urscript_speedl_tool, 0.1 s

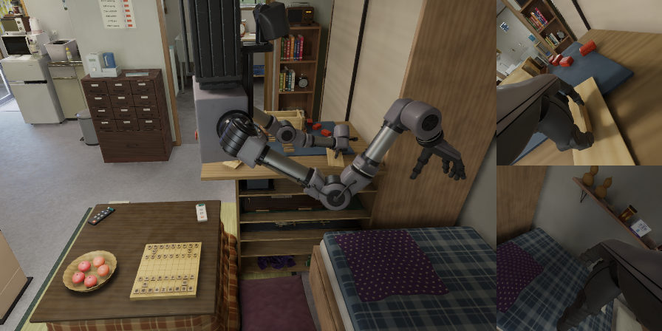R 545 523 794, 0 100 0, 98 0 17, 96, tips 15 -12 123, 26 105 124, 5 106 125, -16 106 122, -40 102 103. L 482 883 1562, 0 100 8, -1 8 -100, 31, tips 15 -14 124, 23 -77 126, 5 -43 74, -11 -40 66, -27 -38 60. Base. Camera 914, 0 52 85, 100 1 0

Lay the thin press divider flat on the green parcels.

speedl(in_tool([0.000, 0.000, 0.000, 0.00, 0.00, 0.00]), a=5) # right
rq_move(0) # right
set_thumb([0.000, 0.000, 0.000]) # right
set_index([0.000, 0.000, 0.000]) # right
set_middle([0.000, 0.000, 0.000]) # right
set_ring([0.000, 0.000, 0.000]) # right
set_little([0.000, 0.000, 0.000]) # right
speedl(in_tool([0.000, 0.000, 0.000, 0.00, 0.00, 0.00]), a=5) # left
rq_move(214) # left
set_thumb([0.009, -0.046, 0.001]) # left
set_index([-0.001, 0.032, -0.009]) # left
set_middle([0.000, -0.001, -0.017]) # left
set_ring([0.000, -0.003, -0.016]) # left
set_little([0.001, 0.002, -0.017]) # left
set_base([0.000, 0.000, 0.00])
